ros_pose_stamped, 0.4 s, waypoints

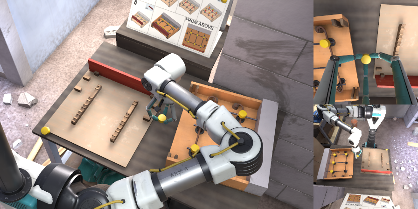R 522 -220 123, 0 1 -100, 51 86 1, 25, tips 0 -18 199, 17 10 199, -17 10 199. Base. Camera -187 -400 1243, 55 16 -82, 37 -93 6
pose: {position: {x: 0.5217, y: -0.2195, z: 0.1226}, orientation: {x: -0.267, y: -0.964, z: -0.005, w: 0.002}}
gripper: {position: 0.0255}
thumb: {thumb_x: 0.0000, thumb_y: -0.0179, thumb_z: 0.1989}
index: {index_x: 0.0168, index_y: 0.0101, index_z: 0.1992}
middle: {middle_x: -0.0172, middle_y: 0.0101, middle_z: 0.1992}
base: {forward: 0.0000, left: 0.0000, turn_left: 0.000}

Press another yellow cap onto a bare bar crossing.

pose: {position: {x: 0.5695, y: -0.3404, z: 0.1226}, orientation: {x: -0.266, y: -0.963, z: -0.008, w: -0.040}}
gripper: {position: 0.0109}
thumb: {thumb_x: 0.0000, thumb_y: -0.0069, thumb_z: 0.1955}
index: {index_x: 0.0028, index_y: 0.0016, index_z: 0.1939}
middle: {middle_x: -0.0026, middle_y: 0.0015, middle_z: 0.1945}
base: {forward: -0.0007, left: -0.0001, turn_left: 0.000}
